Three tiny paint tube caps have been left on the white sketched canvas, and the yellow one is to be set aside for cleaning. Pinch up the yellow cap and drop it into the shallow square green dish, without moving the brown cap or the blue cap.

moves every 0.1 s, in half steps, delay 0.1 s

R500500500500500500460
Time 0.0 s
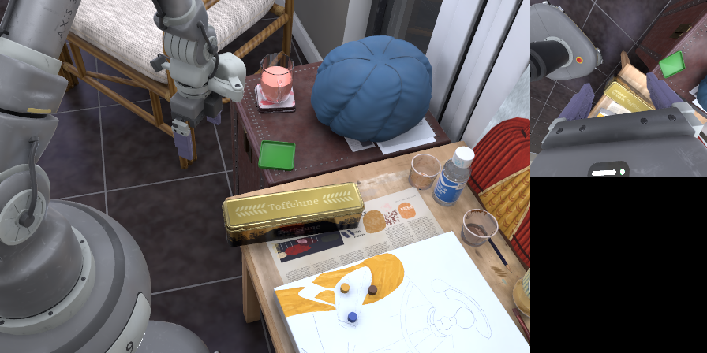C551 R470701438500600500545500589094e454565407

R508500494500500500460
R519500484500500500460
R542502467
R563504450500500500460
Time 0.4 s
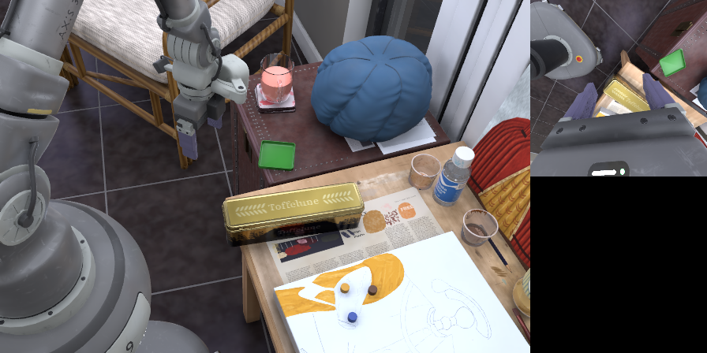C551 R472702436500600500545500589070e455565406

R582506434500500500480
R592506427
R596510423
R598512422
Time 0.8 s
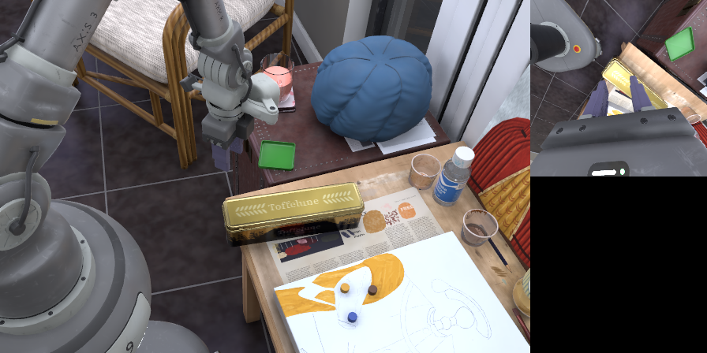C551 R486703424500600500545500589040e465566400

R598518422
R598520422
R596526423
R594528424
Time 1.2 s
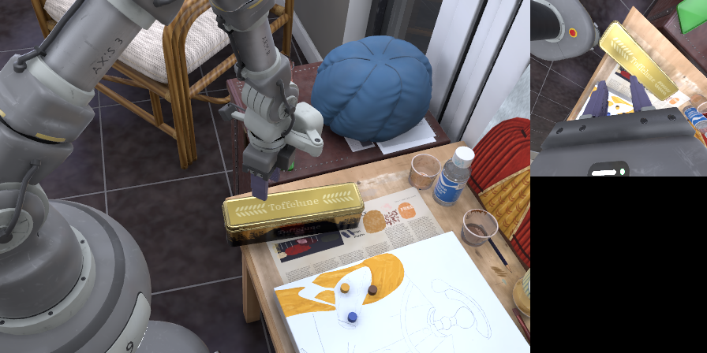C551 R504706410500600500545500589040e479569389

R594532424
R594532424
R595534426
R593538426
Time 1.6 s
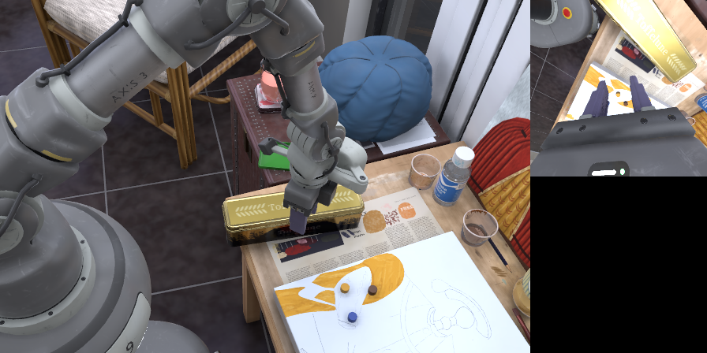C551 R522712396499600500545500589040e491575379

R587548432
R579562438
R563572450
R542574467
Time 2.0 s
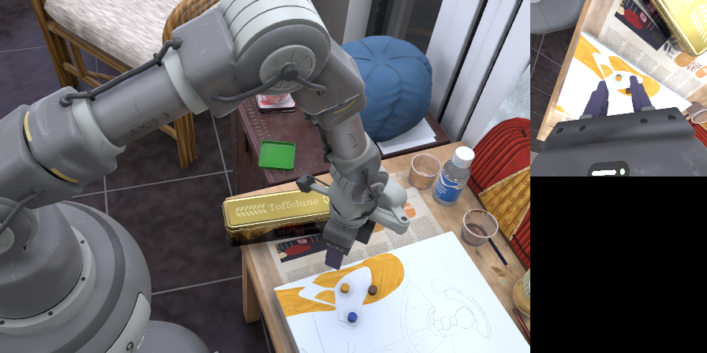C551 R537722384499600500545500589040e501586368

R523564483
R510548493
R504528498
R500514500
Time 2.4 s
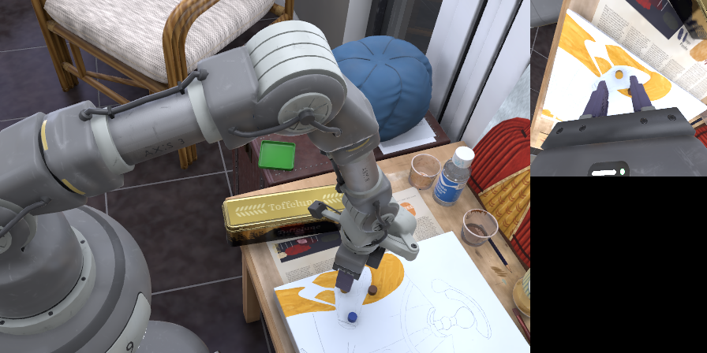C551 R541733380499600500545500589040e506598366

hold
hold
hold
R500512500
R501524502
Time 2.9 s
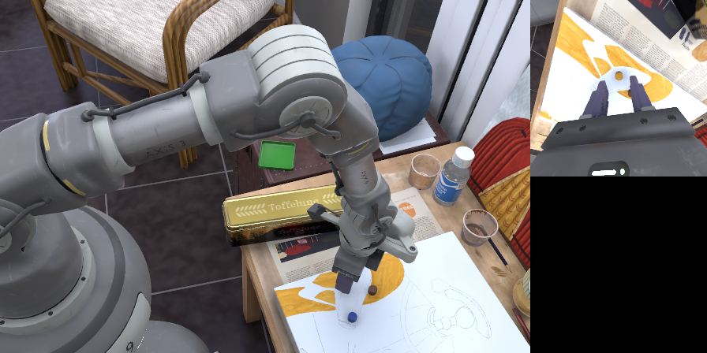C551 R541734380500600500545500589040e507599366

R501538502e510534497
R501540502
R500536500
R500528500
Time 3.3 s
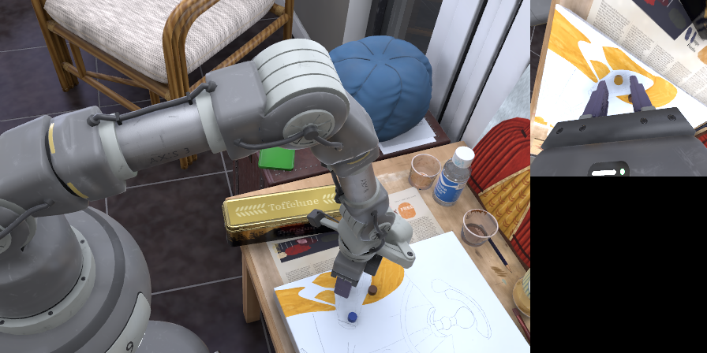C551 R542740380500600500545500589040e508605366

R500518500
R500512500
hold
hold
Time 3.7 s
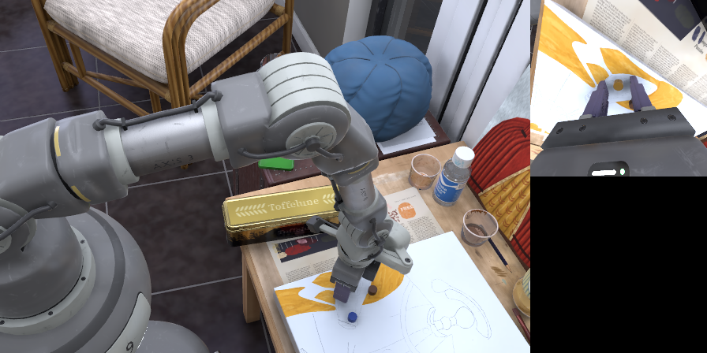C551 R542744380500600500545500589040e509608366

hold
R500500500500500500472
hold
hold
hold
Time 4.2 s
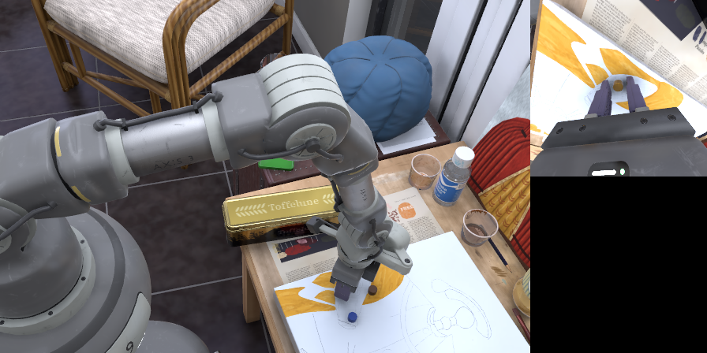C551 R542744380500600500545500589018e509609366

hold
hold
R500500500500500500494
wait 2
R500488500
R500474500
R500454500
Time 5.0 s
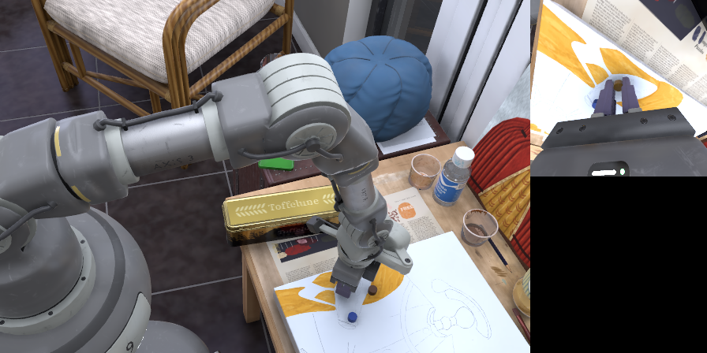C551 R542743380500600500545500589016e509609366

R497444499
R498444501
R498456501
R500476500
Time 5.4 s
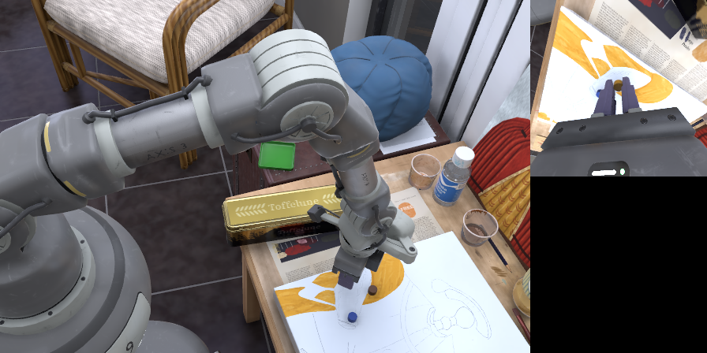C551 R542734380500600500545500589016e507600366

R500490500
hold
hold
R495492513499500498500
R490482529
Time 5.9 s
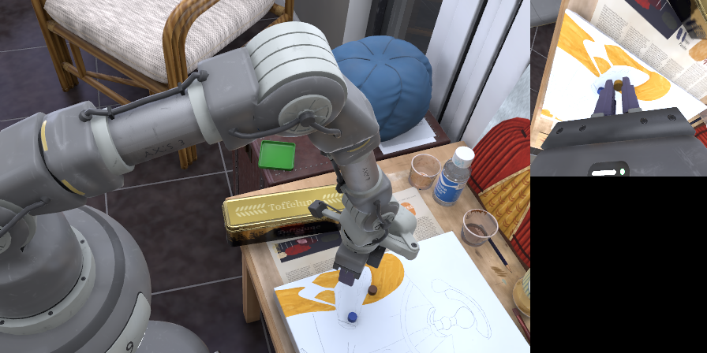C551 R542732380500600500545500589016e507598365

R480472556499496498500
R471468578499494498500
R466470600498494496500
R462474611498494496500
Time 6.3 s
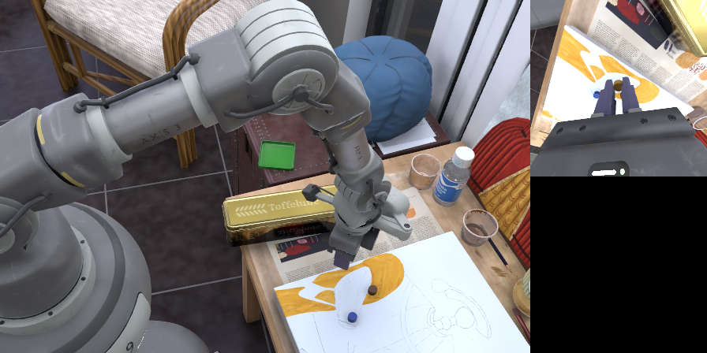C551 R539728389501600500543500590016e503594372

R460484616499494498500
R459490617499494498500
R459496617499494498500
R459498619500494496500
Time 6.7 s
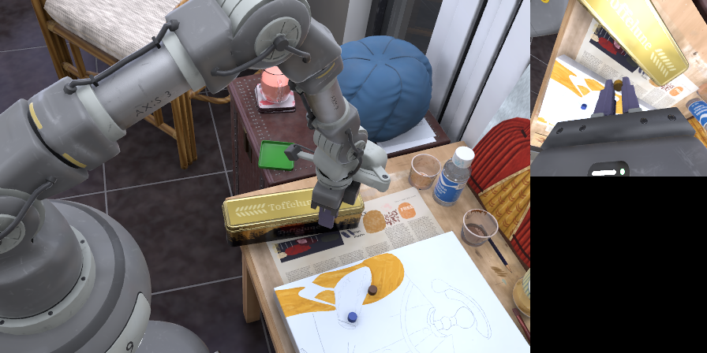C551 R532724410503600499540500592016e496592387

R459500619500494496500
R459500619500492496500
R459500619498492496500
R459498619
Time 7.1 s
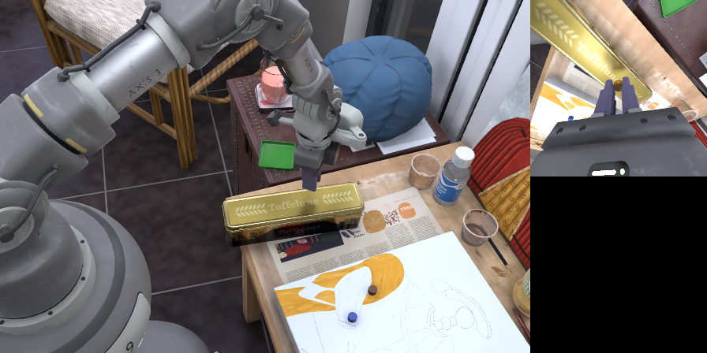C551 R525724432505600498536500593016e487595402

R457500618499494498500
R459502617501494497500
R460516615500492496500
R464532610500494496500
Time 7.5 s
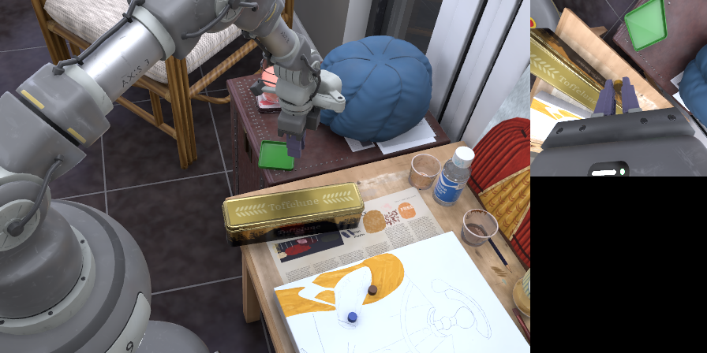C551 R518724453506600497533501595016e478601413

R468560595500494496500
R476580576500494496500
R484588550503494496500
R491580528503494496500
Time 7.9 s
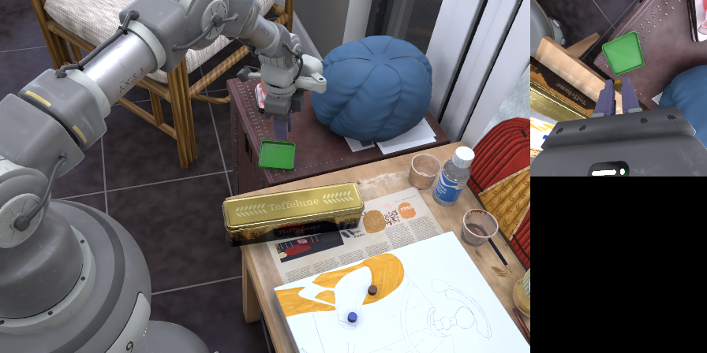C551 R512734472509600496529501596016e471618422

R495562513
R500544504501496497500
R503524501
R502510499
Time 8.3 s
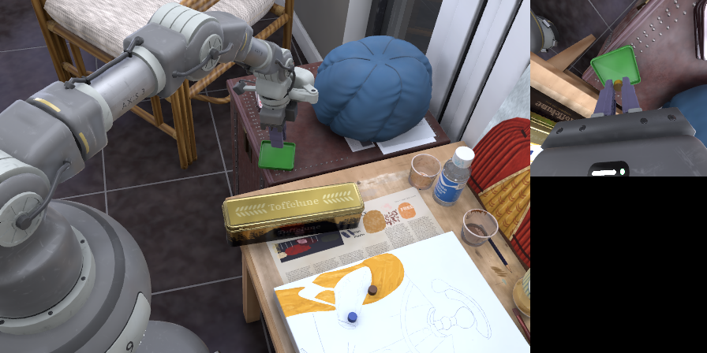C551 R510746476510599497526500597016e469633423

hold
hold
hold
R497508499
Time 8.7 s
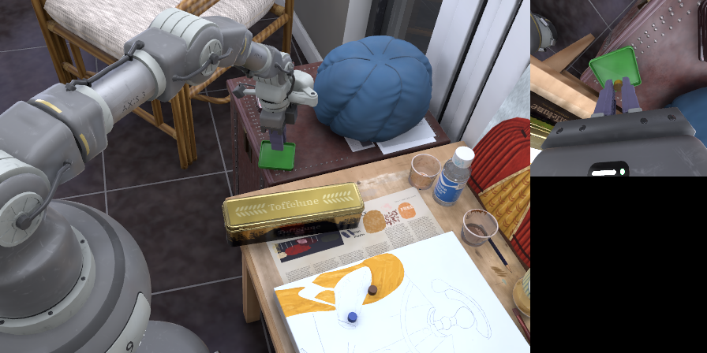C551 R510747476511599497525500597016e469634423

R497520499
R497530499
R497532499
R497528499
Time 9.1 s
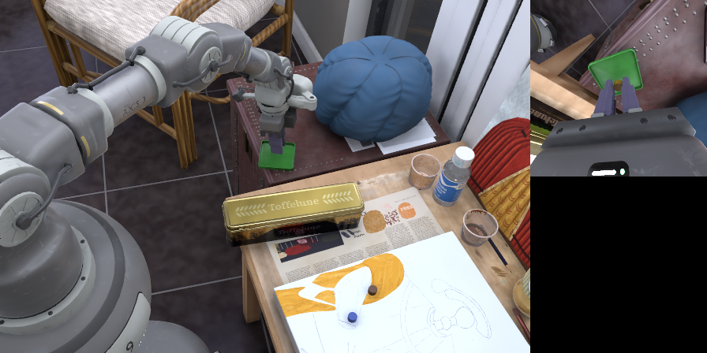C551 R510751475510599497525500597016e469637423

R498522501
R500516500
R500512500501502502522
hold
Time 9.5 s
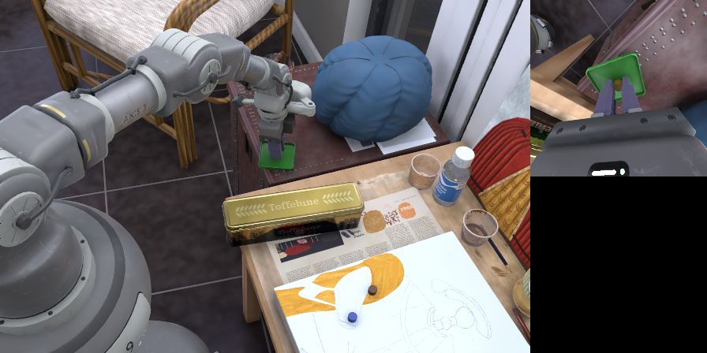C551 R510755475510599497525500597016e469642422

R500502500
hold
hold
hold
R500486500499498498500
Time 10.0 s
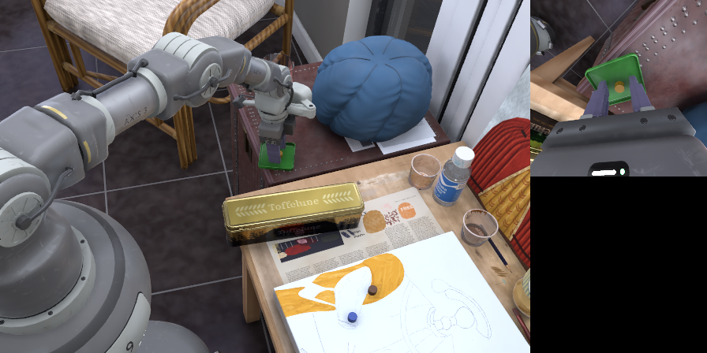C551 R510756475510599497526500596038e469644422

R500470500
R500444500
R500426500
R500408500e510402502
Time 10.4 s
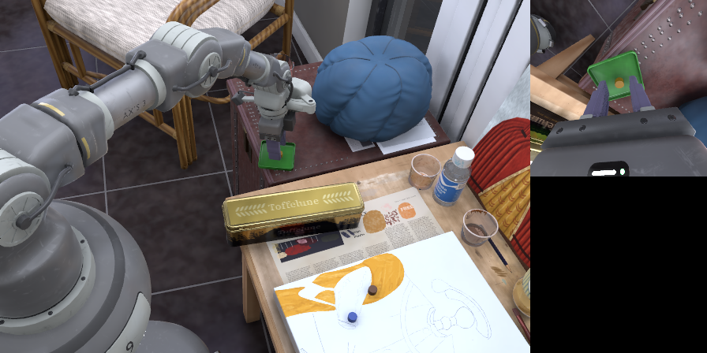C551 R510751475511599497525500597038e469638423

R500402500
R500416500
R500438500
R499468498
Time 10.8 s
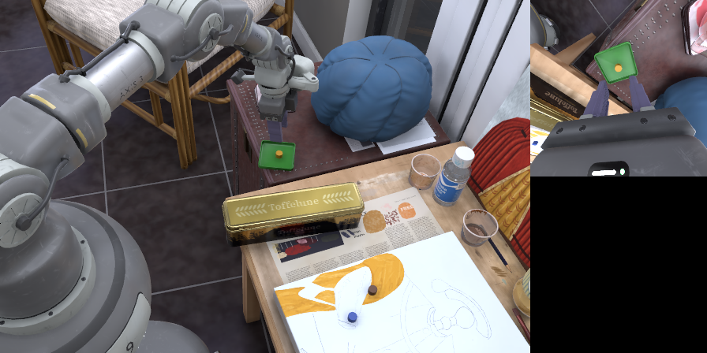C551 R510735476511599498525499597038e470621423

R499486498
hold
hold
hold
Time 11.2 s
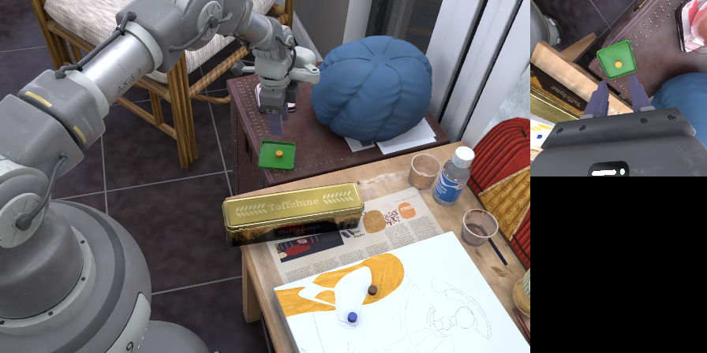C551 R510731475511599497525500597038e470617423

hold
hold
hold
hold
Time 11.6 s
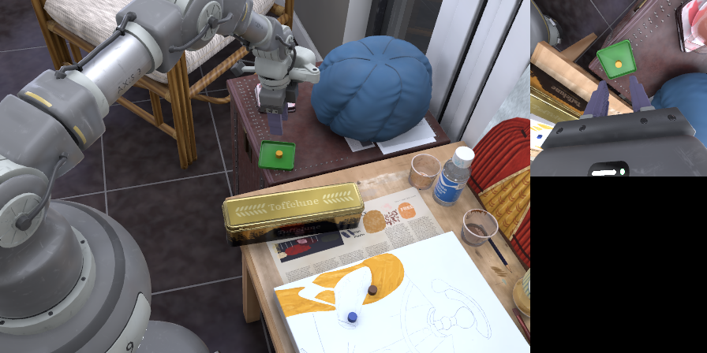C551 R510731475511599497525500597038e470617423

hold
hold
hold
hold
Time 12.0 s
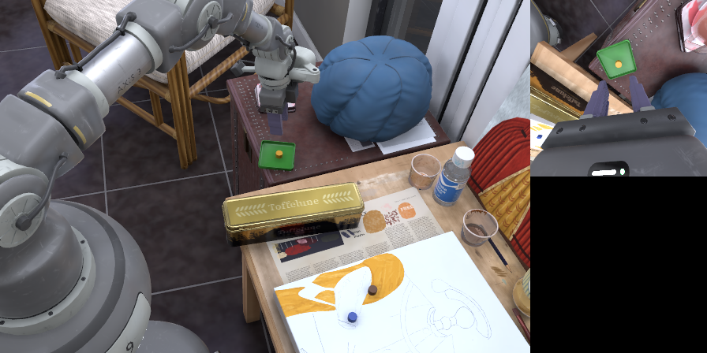C551 R510731475511599497525500597038e470617423

done
